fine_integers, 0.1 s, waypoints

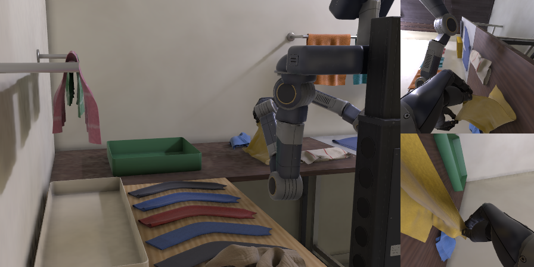R 687 74 147, 67 15 -73, 0 98 21, 0, tips 14 40 125, 20 50 126, 4 49 126, -13 47 122, -28 49 109. L 439 75 113, 74 -9 -67, 0 99 -13, 0, tips 14 -45 125, 21 -56 127, 4 -47 126, -13 -47 121, -28 -49 109. Base. Camera -1166 845 468, 95 -25 -19, -26 -97 0
68745,7379,14684,1023,23983,2511,0,1381,4027,12527,2030,5040,12563,377,4892,12637,-1280,4733,12173,-2768,4879,10917,43931,7481,11283,-692,23022,-1523,0,1405,-4492,12505,2094,-5620,12706,397,-4682,12571,-1295,-4735,12144,-2773,-4894,10931,0,0,0

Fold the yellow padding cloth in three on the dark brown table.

68737,7324,14626,979,23981,2421,0,1669,6140,11711,1998,3925,12188,458,4194,12288,-1280,4726,12173,-2772,4964,10910,43912,7436,11218,-709,23039,-1594,0,1653,-6607,11696,1977,-4102,12148,460,-4166,12297,-1293,-4778,12142,-2791,-4910,10923,-29,1,0
